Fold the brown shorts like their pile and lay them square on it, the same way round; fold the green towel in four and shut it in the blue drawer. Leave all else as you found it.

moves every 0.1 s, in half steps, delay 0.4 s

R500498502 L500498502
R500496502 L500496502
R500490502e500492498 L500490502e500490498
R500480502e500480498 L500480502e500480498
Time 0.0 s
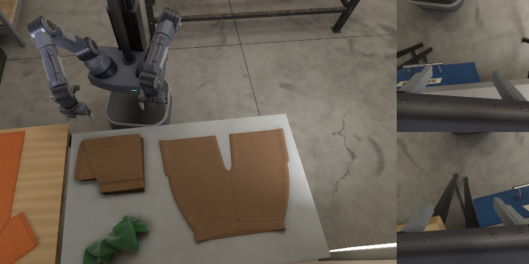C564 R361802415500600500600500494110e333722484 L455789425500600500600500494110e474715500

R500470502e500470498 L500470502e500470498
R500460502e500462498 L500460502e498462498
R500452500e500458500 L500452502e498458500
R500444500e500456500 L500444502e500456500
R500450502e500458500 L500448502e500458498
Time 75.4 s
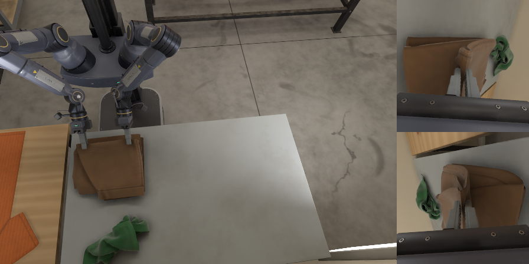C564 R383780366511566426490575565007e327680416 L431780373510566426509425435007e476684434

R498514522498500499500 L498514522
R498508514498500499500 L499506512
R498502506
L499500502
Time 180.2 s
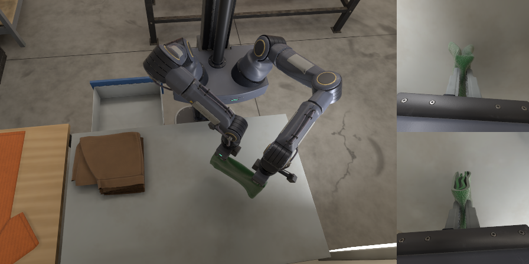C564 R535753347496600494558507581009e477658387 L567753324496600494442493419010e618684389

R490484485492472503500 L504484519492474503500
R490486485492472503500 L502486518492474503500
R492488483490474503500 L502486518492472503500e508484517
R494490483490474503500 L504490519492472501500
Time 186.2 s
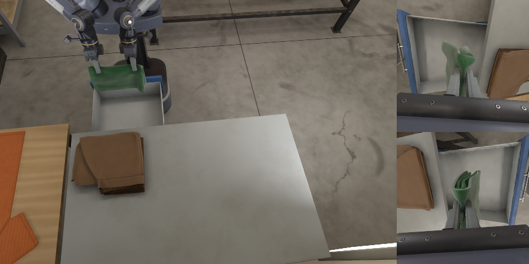C564 R395745446504595469487531594008e332656503 L435745451504595469512469406010e488664519

R500524466496500500500 L500522466496500500500
R499530458494500499500 L499528458494500499500
R500534456 L500534454494500499500
R500534456494500501500 L501534456494498499500
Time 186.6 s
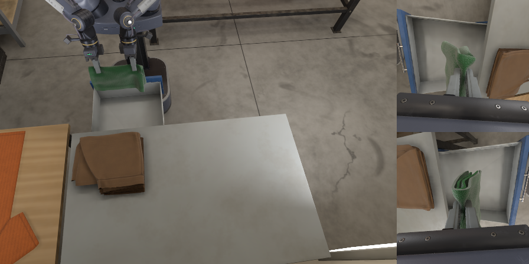C564 R395745445504595469487531594008e332657502 L435745450504595469512469406010e488664518

R501536458494500501500 L501534458494498499500
R501536462494500499500 L501536462494498499500
R501538464494500499500 L502538464494500501500
R500538466494500499500 L502538466494500501500e497540475
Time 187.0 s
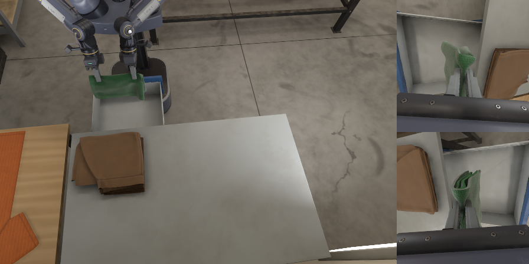C564 R395751437505594467488533594008e334662497 L435751442504594467511467406010e485670513

R504540468494500499500 L504542466492500499500
R502542470492500499500 L504542468492500499500
R502544470492498499500 L501542472492498499500
R503544472492498499500 L503544472492498499500
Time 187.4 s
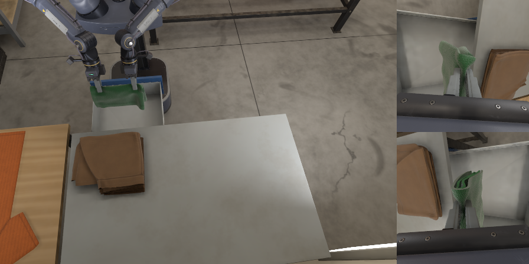C564 R395759428504593464488536592008e337668492 L435759433505593464512464407010e483676507

R503548474492500499500e515542478 L503548474492500499500
R503550474492500499500 L505550474492500499500
R501550476492500499500 L503550476492500499500
R503550478492500501500 L503550476492500499500
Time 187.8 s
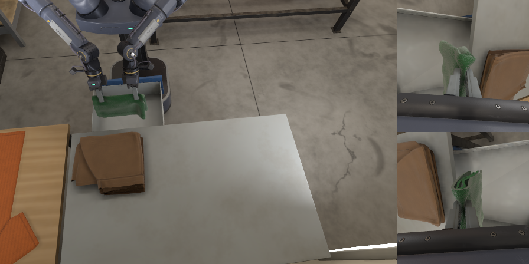C564 R396769421505592460488540591008e341675487 L436769426505592461512460409010e481683502

R502548480492500501500 L502550480492500499500
R502548480492500499500 L502548482492500499500e492540487
R502550482492500499500 L502550482492500499500e492544487
R502550482492500499500 L502550482490498499500e489542489
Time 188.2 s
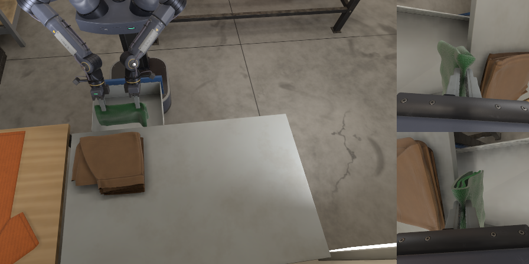C564 R397780415506590456489544589008e344683483 L436780420505590456511456411010e479690499

R502552484490500499500 L504552484490500499500
R502552486490500499500 L502552486490500499500
R501552488490500499500 L501552488492500499500
R499552492492500499500 L501552492492500499500
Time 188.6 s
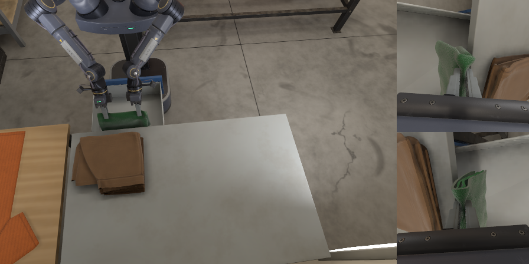C564 R397791411506588452489548587008e348690480 L437791416506588453511452413010e476699496

R498552498e511548493 L500552498
R499552506 L499552506
R498550520502500500500 L498550520502498500500
R496546532506500501500 L496546532504498500500
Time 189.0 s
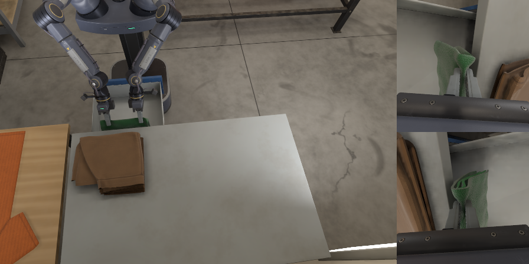C564 R398802407506585447489553584008e353699479 L437802412507585448511447416010e473707493

R493540541508500501500 L495540542506500501500
R494538546508500501500 L494538546508502501500e510522503
R494534548508500501500 L496536548508500501500
R494536550508500501500 L496536548508500501500
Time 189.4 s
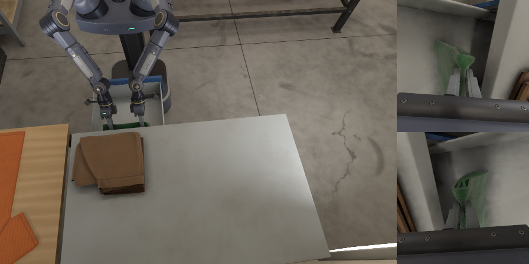C564 R398814408507584447489554584008e355707478 L437814413507584447511446416010e471714492

R494536550508500501500 L494532548508500501500
R492534549506502501500 L494532548508500501500
R494532548506502501500 L494534550506500501500
R494532550506500501500 L494534552506500501500
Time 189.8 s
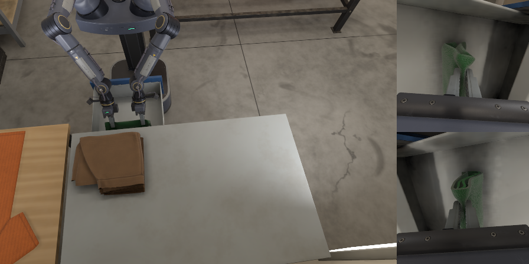C564 R397822417506587452489549587008e355710477 L436823422506587452511451413010e472718493

R494532550506500501500 L496532550506500501500
R494532552506500501500e488522499 L496530550506500501500
R494530552e488524500 L494530552
R494526550502500500500 L494526550504500500500e507524505
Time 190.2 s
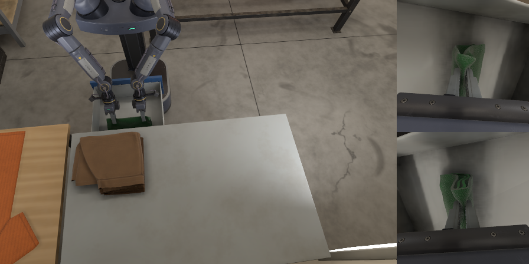C564 R395830427506590456489544589008e356712477 L435830432505590456511456411010e473720493

R495520542502500500500 L495520540
R494514532 L496514530
R496506518 L498506518
hold
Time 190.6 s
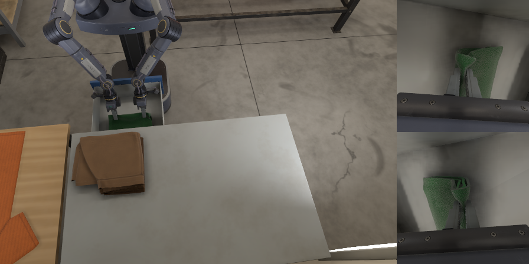C564 R394837437505591459489541590008e354716477 L434837442505591459511458410010e474724494

hold
hold
R500498502500500500510 L500498502500500500510
R500496504502500500514 L500496504500500500513
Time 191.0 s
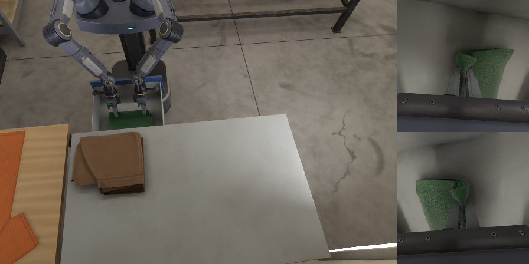C564 R393840443505591459489541591008e352719477 L433840448505591460511459409010e476727495

hold
R500496504502500500526 L500496504502500500525
hold
R500496504500500500511 L500496504502500500516
hold
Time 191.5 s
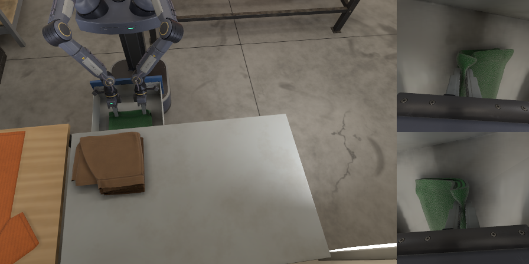C564 R393840444505591460489540591014e352718477 L433840449505591459511459409010e476726495

R498496504502500500500 L500496504
hold
hold
L500498502
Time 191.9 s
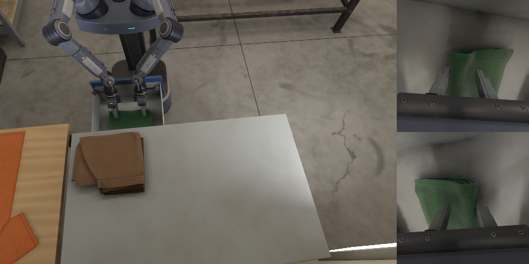C564 R393840444505592460489540591045e353718477 L433840449505592461511460409046e476726495

hold
R500496502 L500498504502500500500
R499490510506500501500 L499490510506500501500
R498480518512500501500 L498480516512500501500
R497468522520500502500 L497468522520500501500
R497460524524500503500 L497460524524500501500
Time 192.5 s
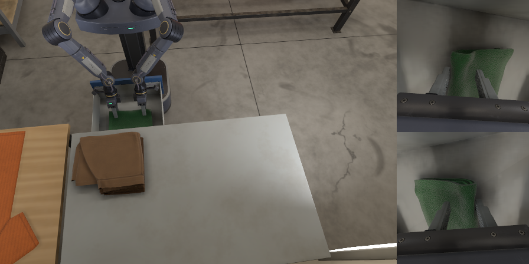C564 R393839444505592461489539591045e353717477 L433839449505592461511461409046e476725495

R498454514520500502500 L498452514520500502500
R499448506514500502500 L500448504516500504500
R498448498512500501500 L500448498512500501500
R499448494510500501500 L505448495510500501500
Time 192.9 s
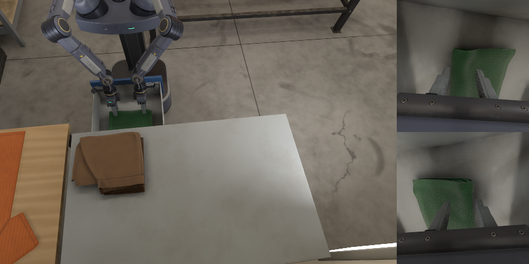C564 R393836447504595469489531594045e354711477 L433836452504595469512469406046e476720494

R499446492510500501500 L505446491510500501500
R497448492510500501500 L505448491508500501500e517482508
R497448490 L505448491506500501500
R498448488502500500500 L507448489
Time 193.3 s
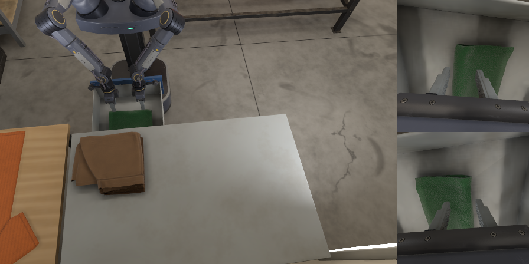C564 R392826448502598480488520597045e351703478 L433826453502598481512481403046e477712494

R498448488502500500500 L507448489502500500500
R496450487 L505450489502500500500
R496450485502500500500 L508450487
R496448485 L508448485502500500500
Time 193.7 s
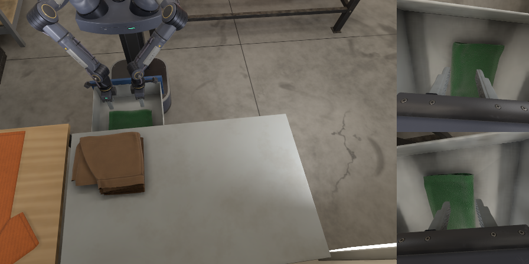C564 R392815446502599486488514598045e345698479 L434815451501599487512486402046e481707496

R494450483502500500500 L508450485
R494450483 L508450485502500500500e507484507
R496460485502500500500 L505460489e507492505
R497472490 L507472493
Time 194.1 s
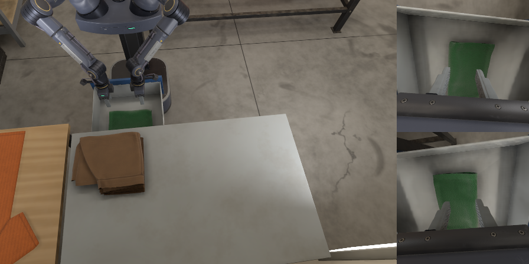C564 R391804443502599488488512599045e342692480 L435804448501599488512488401046e482700498

R499486496 L504484497
hold
R500498502
hold
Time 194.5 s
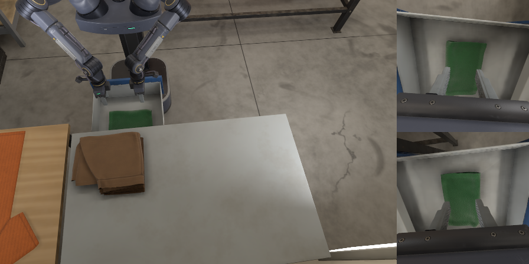C564 R390794439501599489488511599045e339688482 L437794445501599489512489401046e484696499

R500500502500500500495 L500502502500500500495
R497512506 L500512504502500500500
R495526509502500500485e497524494 L501526506504500500484
R492544515506500501500 L503544510504500500500
R492554517506500501490 L504556513504500500490
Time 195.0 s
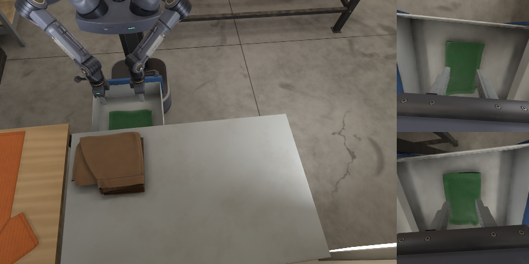C564 R390793438501599490488511599045e339687482 L437792444501599489512489401046e484695500

R492560517506500501500 L504562515506500501500
R492562515506500501489 L504562513506500501490
R492564515506500501500 L502564512506500501500
R494562513506500501491 L501562510506500501490
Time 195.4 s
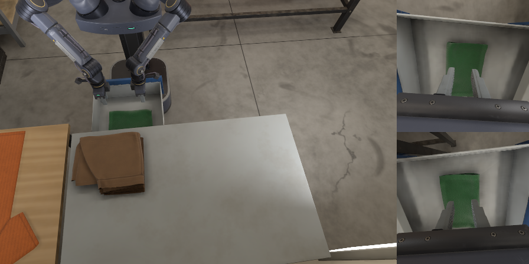C564 R389798440501600492488508599030e339691481 L438798445501600492512492401030e484699499

R495562511506500501500 L501562510506500501500e491556493
R497564512506500501500 L501564508506500501500
R499562508 L499562506
R499562506 L500562504
